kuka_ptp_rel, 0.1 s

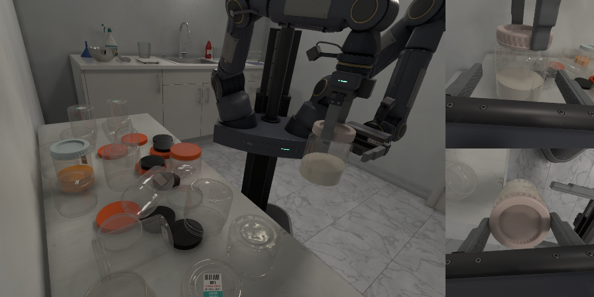R joints -31 52 18 58 151 -87 170, 490 97 282, 0 0 -100, -87 50 0, 87. L joints 14 29 -11 131 105 70 8, 459 139 231, 67 -74 -7, -74 -67 0, 110. Torso joints 487. Camera 1009 -85 449, -89 -10 -44, -16 98 9

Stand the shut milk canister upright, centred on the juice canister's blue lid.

R: PTP_REL {A1 2.66, A2 -3.10, A3 -0.28, A4 3.53, A5 0.63, A6 1.41, A7 0.58}
R: GRIP(77.0)
L: PTP_REL {A1 1.05, A2 -0.78, A3 -0.80, A4 0.54, A5 -1.73, A6 0.81, A7 0.27}
